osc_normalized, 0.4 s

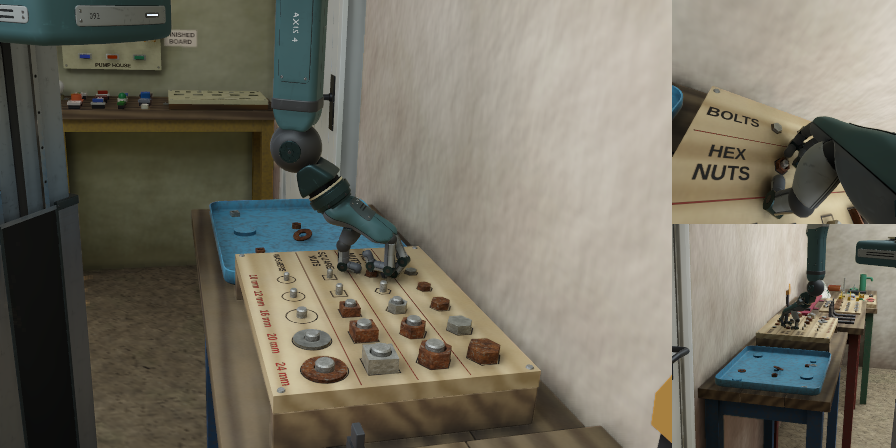R 540 106 71, 1 11 -99, 100 4 2, 18, tips 16 23 106, 17 68 108, 7 43 74. Base. Camera 817 -826 486, -32 89 -32, 93 36 5

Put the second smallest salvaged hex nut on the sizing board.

[-0.079, 0.095, 0.113, -0.002, -0.005, 0.064, 0.38, -0.003, -0.034, 0.004, -0.004, 0.039, 0.003, 0.000, 0.000, 0.000, 0.000, 0.000, 0.000]
